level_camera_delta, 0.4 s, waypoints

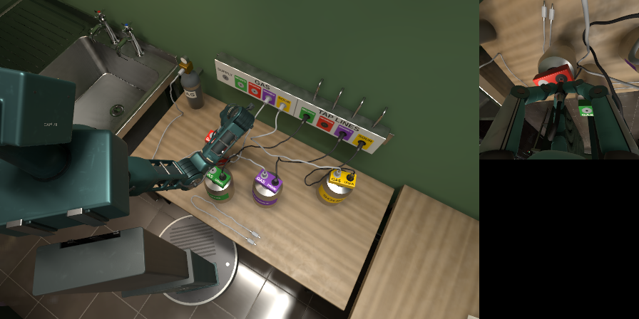R -75 1012 576, -24 97 3, 13 7 -99, 12, tips 0 -12 150, 14 8 150, -12 7 150. Base. Camera 1293, -2 91 41, 100 2 0

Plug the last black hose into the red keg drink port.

R482503497497500486514t500527482i467481472m535480470 B500500500
